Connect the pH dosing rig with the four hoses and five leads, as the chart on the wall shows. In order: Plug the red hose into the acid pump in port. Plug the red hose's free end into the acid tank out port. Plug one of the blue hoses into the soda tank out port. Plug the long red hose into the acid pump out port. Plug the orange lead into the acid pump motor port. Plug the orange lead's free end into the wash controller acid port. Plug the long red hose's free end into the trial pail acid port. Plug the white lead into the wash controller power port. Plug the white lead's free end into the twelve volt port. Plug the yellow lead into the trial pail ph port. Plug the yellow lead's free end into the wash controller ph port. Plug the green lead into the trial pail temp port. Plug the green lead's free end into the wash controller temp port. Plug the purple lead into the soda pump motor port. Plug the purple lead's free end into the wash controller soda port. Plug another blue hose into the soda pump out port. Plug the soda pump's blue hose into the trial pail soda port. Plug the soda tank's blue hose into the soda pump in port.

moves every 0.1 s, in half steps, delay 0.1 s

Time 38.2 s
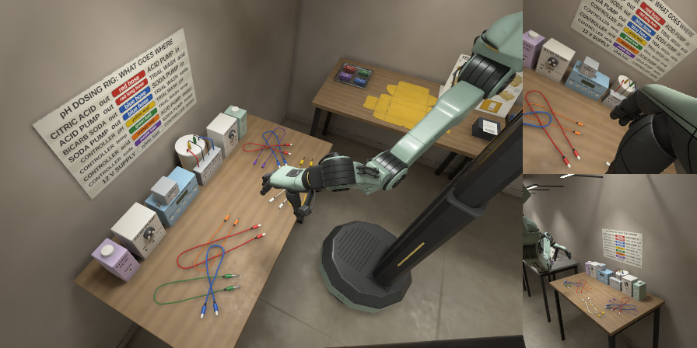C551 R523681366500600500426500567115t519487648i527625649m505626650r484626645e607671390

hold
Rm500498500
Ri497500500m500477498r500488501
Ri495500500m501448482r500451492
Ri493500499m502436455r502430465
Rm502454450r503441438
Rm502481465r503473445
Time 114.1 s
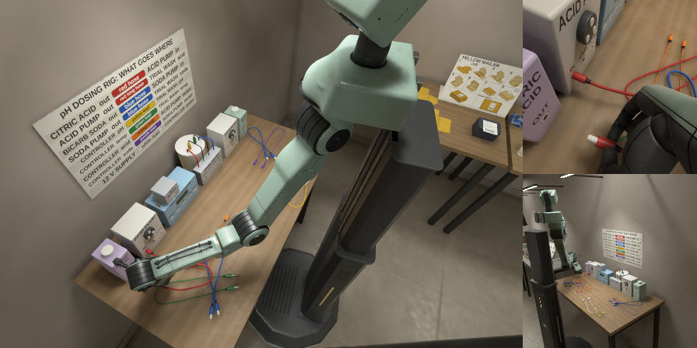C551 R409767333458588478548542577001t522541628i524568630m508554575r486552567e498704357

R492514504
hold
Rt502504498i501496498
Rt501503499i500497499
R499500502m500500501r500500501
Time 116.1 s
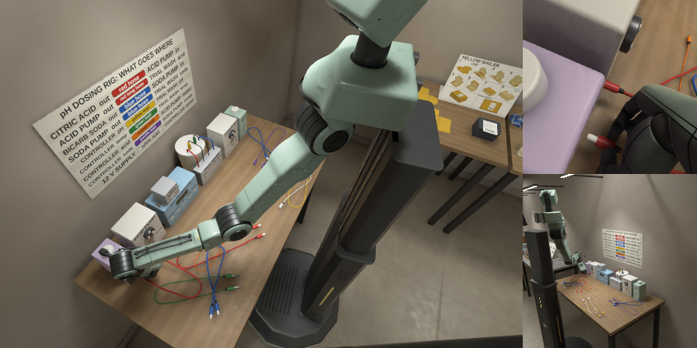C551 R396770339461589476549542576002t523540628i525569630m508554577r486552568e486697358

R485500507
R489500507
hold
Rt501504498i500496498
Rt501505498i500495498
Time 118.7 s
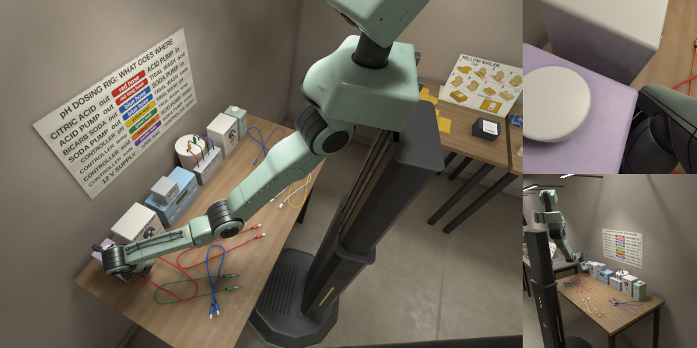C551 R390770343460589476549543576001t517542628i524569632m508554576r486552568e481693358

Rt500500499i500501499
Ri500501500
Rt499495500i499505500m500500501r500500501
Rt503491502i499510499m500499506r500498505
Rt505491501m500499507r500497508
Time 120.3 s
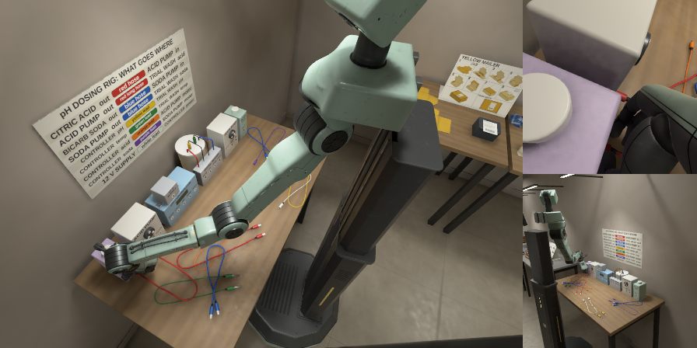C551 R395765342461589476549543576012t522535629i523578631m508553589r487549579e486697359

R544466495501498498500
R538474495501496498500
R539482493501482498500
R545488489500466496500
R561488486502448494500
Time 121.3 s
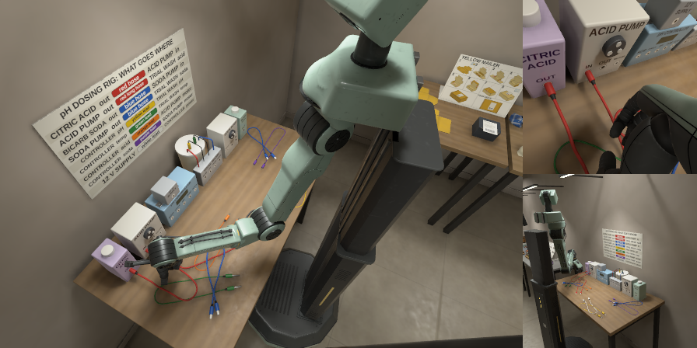C551 R429754335495592462484537592012t522535629i523578631m508553589r487549579e513712365

R588484475508416495500
R590484476508416495500
R590484476510416497500
R589484473509416499500
R586484475509418499500
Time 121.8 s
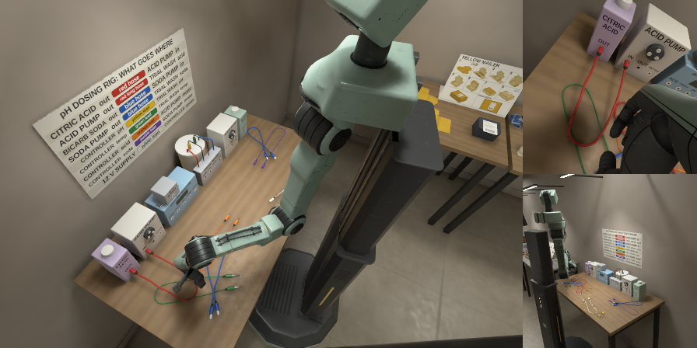C551 R457749329524595483418530549012t522535629i523578631m508553589r487549579e536717374

R581484477508424501500
R567488480506436502500
R551492483504452501500
R529496490503472499500
R510498497
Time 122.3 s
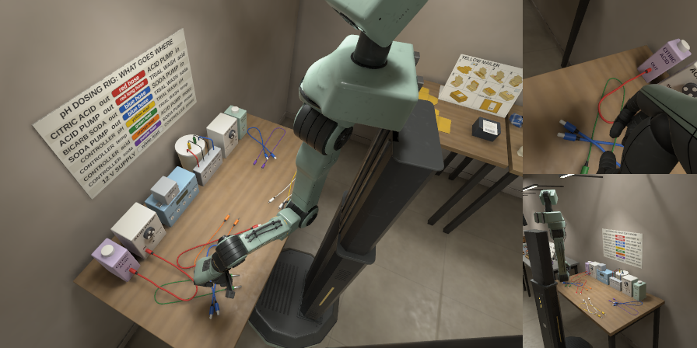C551 R474746325526596503404526502012t522535629i523578631m508553589r487549579e545717381

hold
hold
R500480500
R500464500499500502500
R497480497497500503500
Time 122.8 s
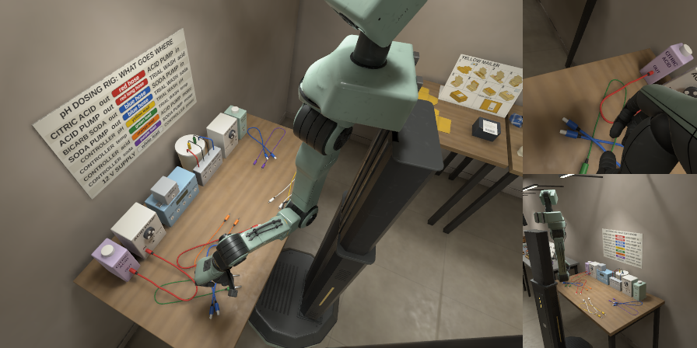C551 R474743325527596503404527502012t522535629i523578631m508553589r487549579e544717381

R496510494494500504500
R495548492488500510500
R494578487482500515500
R494594487481500516500
R492596486478500518500
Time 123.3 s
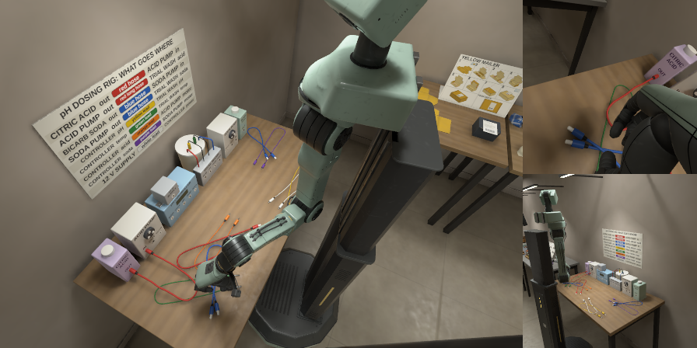C551 R472754322519598493402519499012t522535629i523578631m508553589r487549579e550717386

R495580490484500513500
R498556495490500509500
R499530497
R500512500
hold
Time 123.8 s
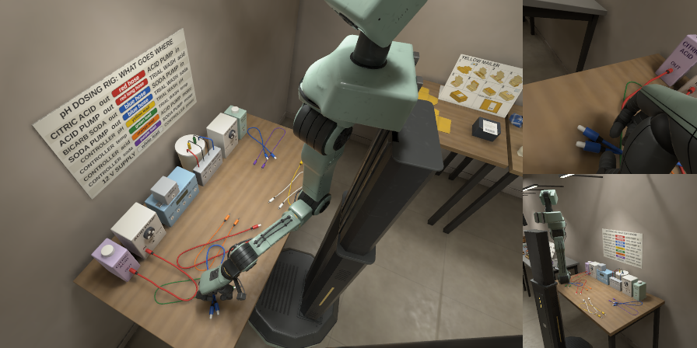C551 R471770320511598483401510497012t522535629i523578631m508553589r486549579e558715393

hold
R487504489496502499500
R474508479491502497500
R470512476491502497500
R474514479492504499500
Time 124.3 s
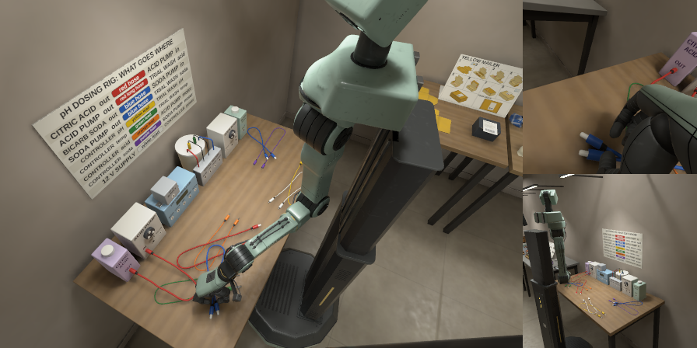C551 R467771316512597479401512498012t522535629i523578631m508553589r487549579e556716391

R485520488
R497524497498500499500
R502528501
R499530502
R496518500
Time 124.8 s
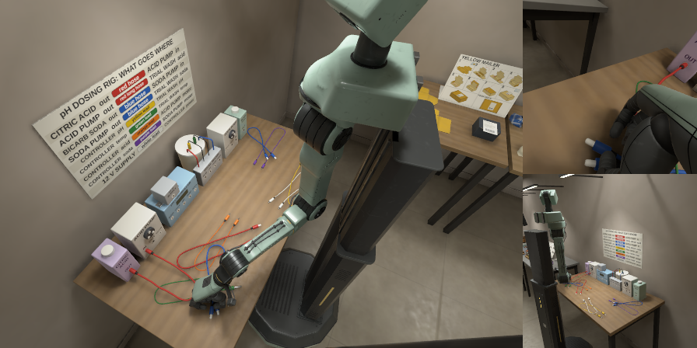C551 R464778314513596476401513499011t522535628i523578631m508553589r487549579e553716388

R491508501
R485506501
R480506503
R476504502t499499502
R472500500
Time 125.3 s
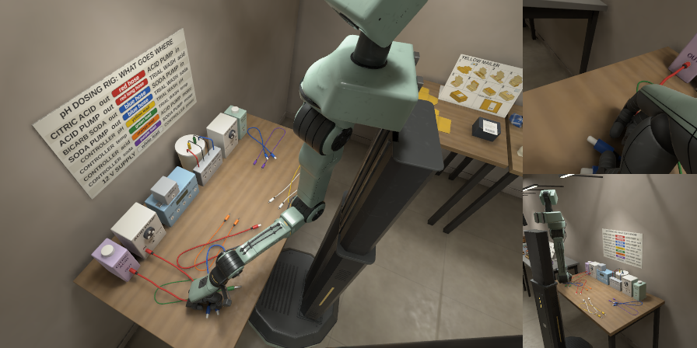C551 R460779314513596476401513499012t522535629i523578631m508553589r486549579e550717385

R475506499t500499500
R478510501t500500499
R487506501
R496502500
Rm499500501
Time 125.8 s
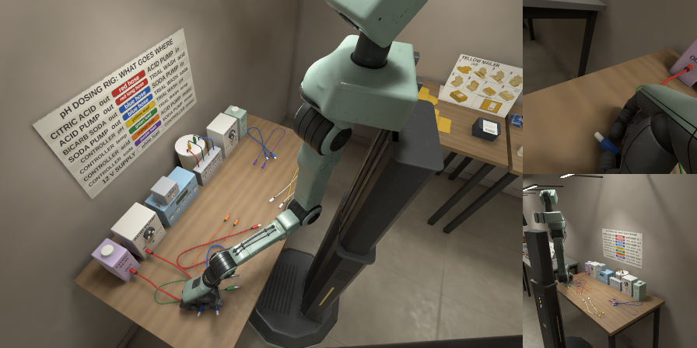C551 R455781314513596476401513499011t522534629i523577630m508553589r487549579e548717383

hold
R500502500499504502500t500502500i500499501
R501502503500520504500t500505500i500496501
R503504503502536507500
R504506506503544510500i501495500
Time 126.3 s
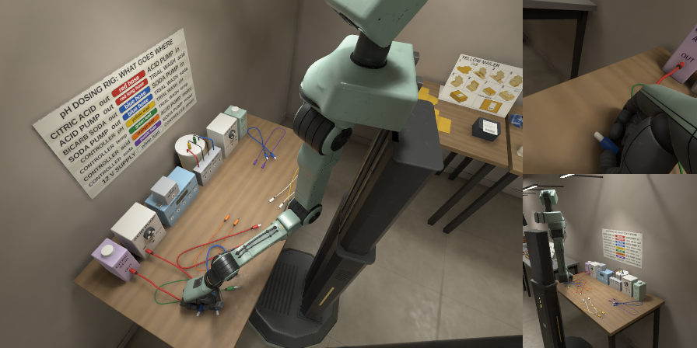C551 R455781314505597475401509513006t522538629i524574631m507552590r487549579e548717384

R504506506503542510500t500502500i501495500
R503504503502526507500i500495500
R501502503501510503500t500499499i500499499
Rt501504497i501495497m501500497r500500498
R500502500t501511495i502489494m501499496r500500496
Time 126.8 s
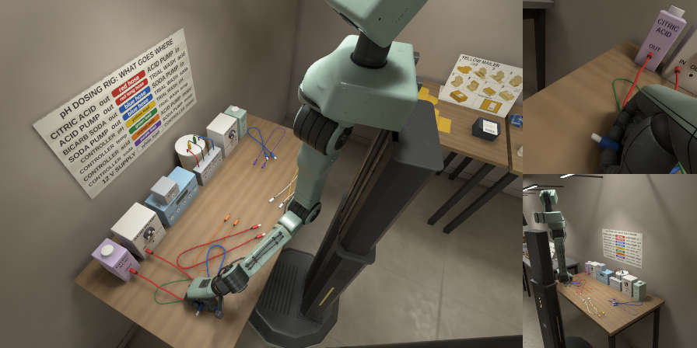C551 R455781315495597476406503533003t522539628i525570630m508553589r486549579e548717384

Rt501509497i501491497
R500500500t501505499i501495499m500500496r500500497
R500502500m500500496r500500497
Rm500500496r500500497
Rt501506497i501494497m500500496r500501497
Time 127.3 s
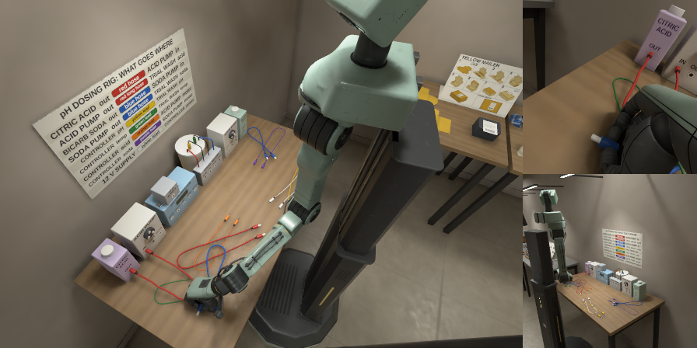C551 R455781315495597476406503533001t522540628i525568630m508552583r487549574e548717384

Rt501508497i501493497m500500496r500501497
Rt501509496i501492496m500500496r500501497
Rt501510496i501491495r500501497
Rt502511495i502490494m500501498
R500500500i502490495r500501498
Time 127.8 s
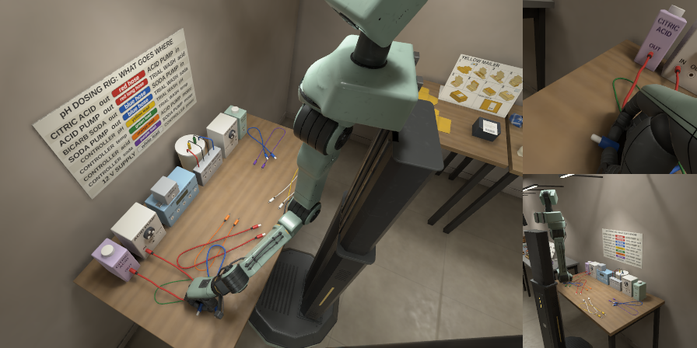C551 R455781315495597476406503533001t522540628i525568629m508552578r486550569e548717384

R499486502500494500500i502491496m500502498
R499468504498486499500t501507497i501494497r500501499
R497454507497474497500t500503499i500497499
R497446509497464497500
R496442511497460497500
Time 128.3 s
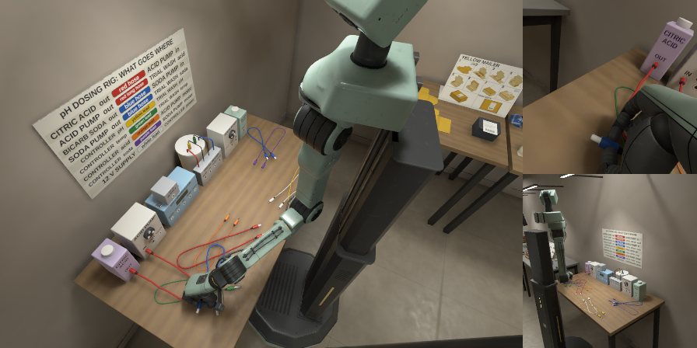C551 R455774316501597475402505519002t522540628i525568630m508554575r486552567e550717385

R495444513497458497500t501505498i501496498
R495440513494458498500t501506498i501495497
R497428518491460497500i501494497
R500414523485464494500t501507497i501493497
R502408529481474493500t501508496i501493496
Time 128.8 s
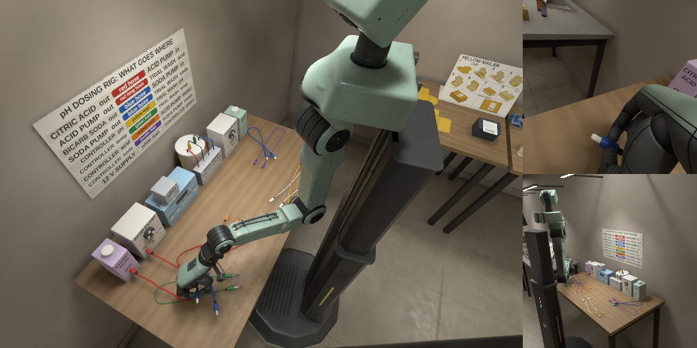C551 R455755320514595471402508480002t522540628i525568630m508554575r486552567e552717384

R503408531479482492500
R504410529479484492500t501509496i501492496
R504410529479486492500t501509497
R503410531478488490500
R501410532477490487500
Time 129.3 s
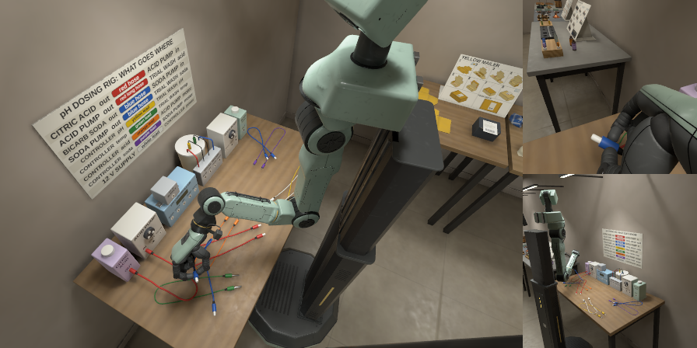C551 R456729328525586456408507462002t522540628i525568630m508554575r486552567e546717380

R498410533475492486500
R497410535474496484500
R497412535472500483500
R497412535470500482500
R497412537468502482500
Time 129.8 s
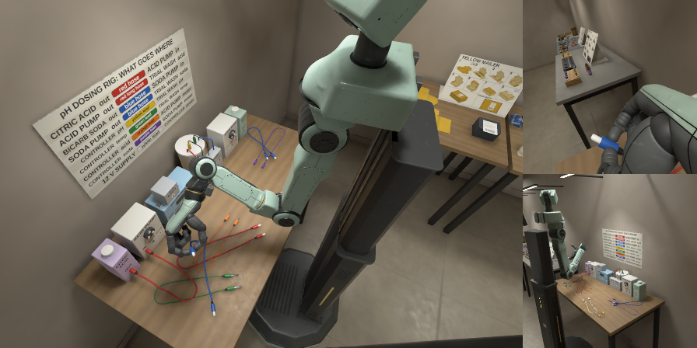C551 R457704336536569437410508457001t522540628i525568630m508554575r486552567e532716381

R495412537468502482500
R493412536468502482500
R494412534470502482500
R494412532471502485500
R495410530473502486500
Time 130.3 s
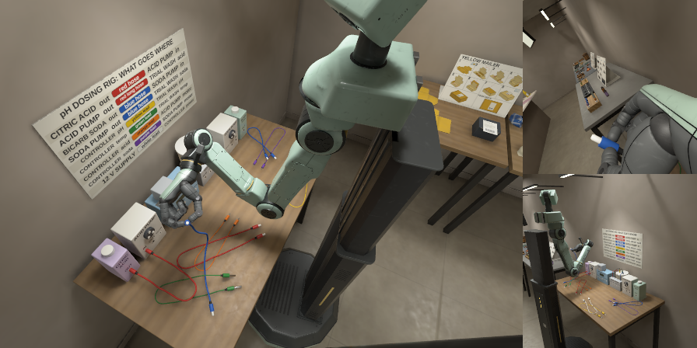C551 R455675346543539419410508456001t521541628i525568630m508554575r486552567e517713389

R497408526477502487500
R497406525481502489500
R496408522482502491500
R497408520482502491500
R496406522482502491500
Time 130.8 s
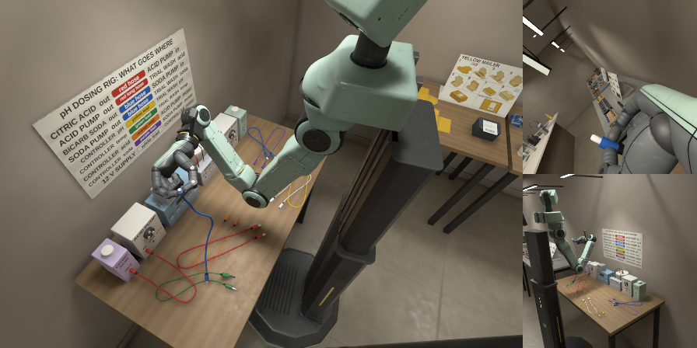C551 R455651352544521413410509457001t521541628i525568630m508554575r486552567e506709395

R496406522484502492500
R496408522484502492500
R497410520481502493500
R496424516485502494500
R498444512489502496500
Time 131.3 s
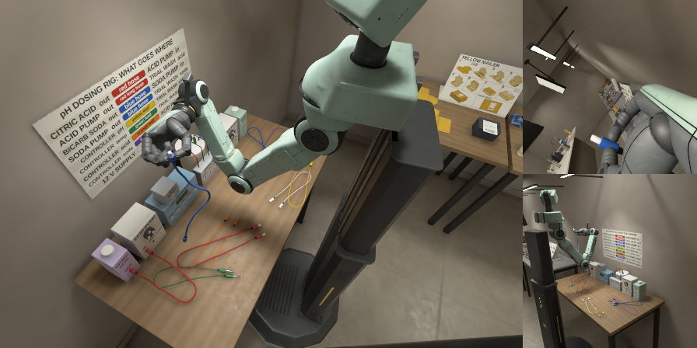C551 R454625358543505410410509458001t521541628i525568630m508554575r486552567e493701405

R500470506493500497500
R499492502496500499500
hold
hold
hold
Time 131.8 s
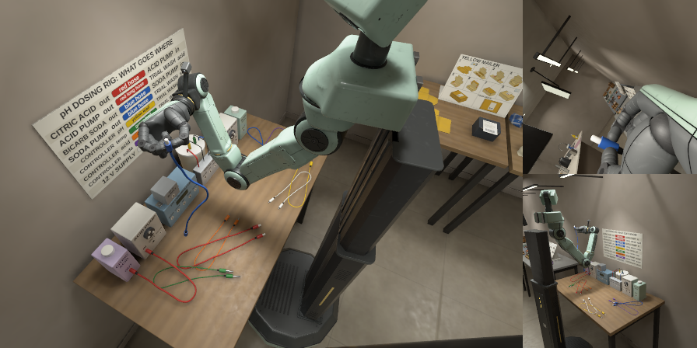C551 R453619359542500409410509458001t521541628i525568630m508554575r486552567e490698407

hold
R508500520500504500500
R514498544500510500500
R522498568500516500500
R527500583500518500500
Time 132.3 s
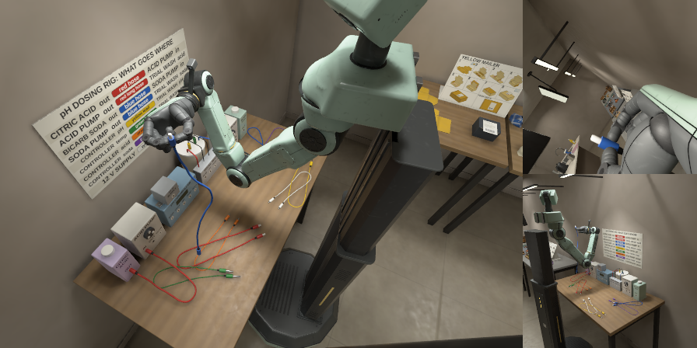C551 R455619366537500407408509463001t521541628i525568630m508554575r486552567e492698410

R529500588500520500500
R527500587500520500500
R527500587500520500500
R530500586500520500500
R534500585500522500500
